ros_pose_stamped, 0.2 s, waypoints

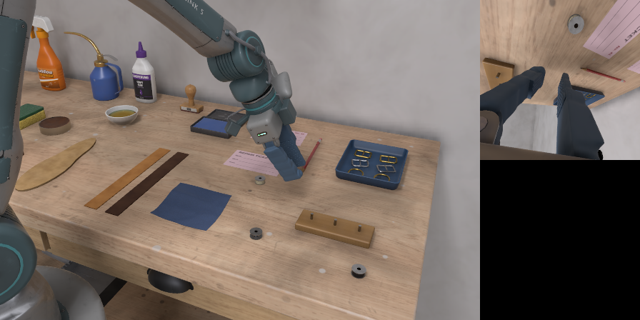R 567 127 59, 46 -7 -88, 54 82 22, 27. Camera 201 -551 493, 30 82 -49, 94 -35 -1
pose: {position: {x: 0.5671, y: 0.1267, z: 0.0593}, orientation: {x: 0.301, y: 0.923, z: 0.041, w: 0.238}}
gripper: {position: 0.0271}

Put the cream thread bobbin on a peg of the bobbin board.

pose: {position: {x: 0.5401, y: 0.1557, z: 0.0642}, orientation: {x: 0.297, y: 0.924, z: 0.038, w: 0.236}}
